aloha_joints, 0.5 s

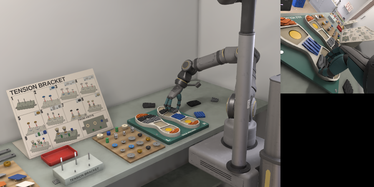R joints 65 49 66 101 -8 56 -90, 461 -3 44, 2 1 -100, 9 100 1, 36, tips 12 14 104, 17 63 105, 3 63 105. Torso joints 510. Base. Camera -843 1228 844, 73 -57 -37, -63 -78 -4
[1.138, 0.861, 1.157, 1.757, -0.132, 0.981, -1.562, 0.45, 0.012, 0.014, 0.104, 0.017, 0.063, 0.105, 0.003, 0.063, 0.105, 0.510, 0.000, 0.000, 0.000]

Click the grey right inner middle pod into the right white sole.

[1.138, 0.861, 1.157, 1.757, -0.132, 0.981, -1.562, 0.53, 0.013, 0.011, 0.105, 0.017, 0.067, 0.105, 0.003, 0.067, 0.105, 0.510, 0.000, 0.000, 0.000]
